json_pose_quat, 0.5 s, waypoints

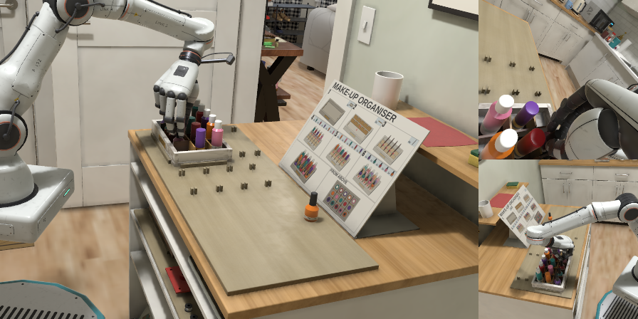R 471 264 93, -4 -4 -100, -25 -97 5, 9, tips 21 50 177, 34 81 178, 9 80 178, -14 61 79, -31 59 72. Camera 702 -1221 668, -3 92 -40, 99 7 8
{"arm": {"position": [0.471, 0.264, 0.093], "rotation": [0.023, 0.992, -0.125, -0.019], "gripper": 0.009, "thumb": [0.021, 0.050, 0.177], "index": [0.034, 0.081, 0.178], "middle": [0.009, 0.080, 0.178], "ring": [-0.014, 0.061, 0.079], "little": [-0.031, 0.059, 0.072]}}

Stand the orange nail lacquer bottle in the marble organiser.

{"arm": {"position": [0.473, 0.263, 0.122], "gripper": 0.023, "thumb": [0.021, 0.045, 0.177], "index": [0.034, 0.088, 0.178], "middle": [0.009, 0.089, 0.179], "ring": [-0.014, 0.058, 0.088], "little": [-0.030, 0.056, 0.080]}}
